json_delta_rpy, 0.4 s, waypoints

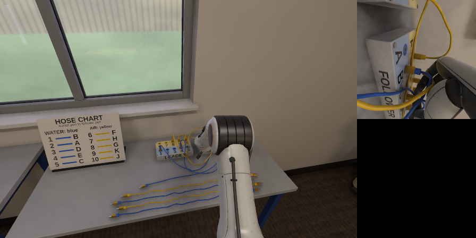R 782 -284 64, 13 -83 -55, 99 13 3, 0, tips 21 52 155, 26 79 158, 9 64 89, -14 60 80, -31 59 73. Base. Camera 29 140 774, 82 -15 -56, -18 -98 0

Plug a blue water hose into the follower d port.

{"arm": {"position": {"x": -0.4, "y": -1.9, "z": 4.3}, "rotation": {"roll": -1.3, "pitch": 0.4, "yaw": -0.3}, "thumb": {"thumb_x": 6.0, "thumb_y": 22.5, "thumb_z": -12.3}, "index": {"index_x": 5.2, "index_y": -22.1, "index_z": -14.0}, "middle": {"middle_x": 0.0, "middle_y": 0.0, "middle_z": -0.1}, "ring": {"ring_x": -0.3, "ring_y": 0.4, "ring_z": -0.1}, "little": {"little_x": 1.0, "little_y": 0.0, "little_z": 0.5}}}
